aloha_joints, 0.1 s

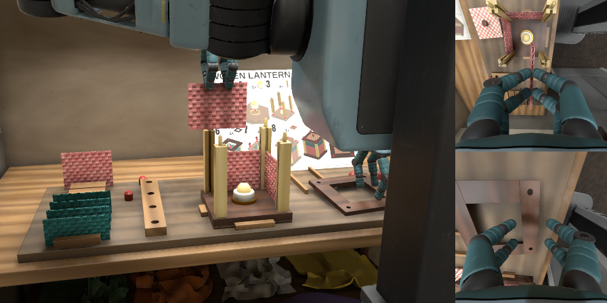R joints 102 34 -128 123 -101 58 79, 350 -113 69, 2 0 -100, -98 -19 -2, 46, tips 19 -31 131, 19 31 131, -19 31 131, -19 -31 131. L joints 110 67 -92 130 106 -98 68, 357 223 293, 1 1 -100, -100 -7 -1, 0, tips 18 9 129, 19 -6 128, -19 -7 128, -19 8 128. Torso joints 732. Base. Camera -502 333 414, 95 -14 -28, -15 -99 0
[1.928, 1.175, -1.606, 2.270, 1.849, -1.707, 1.178, 0.00, 0.018, 0.009, 0.129, 0.019, -0.006, 0.128, -0.019, -0.007, 0.128, -0.019, 0.008, 0.128, 1.787, 0.588, -2.242, 2.152, -1.757, 1.012, 1.375, 0.41, 0.019, -0.031, 0.131, 0.019, 0.031, 0.131, -0.019, 0.031, 0.131, -0.019, -0.031, 0.131, 0.732, 0.000, 0.000, 0.000]

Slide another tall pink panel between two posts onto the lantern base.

[1.957, 1.023, -1.549, 2.330, 1.954, -1.684, 1.398, 0.00, 0.018, 0.000, 0.125, 0.019, 0.007, 0.121, -0.019, 0.008, 0.121, -0.019, -0.007, 0.121, 1.787, 0.588, -2.242, 2.153, -1.758, 1.012, 1.376, 0.41, 0.019, -0.031, 0.131, 0.019, 0.031, 0.131, -0.019, 0.031, 0.131, -0.019, -0.031, 0.131, 0.732, 0.000, 0.000, 0.000]
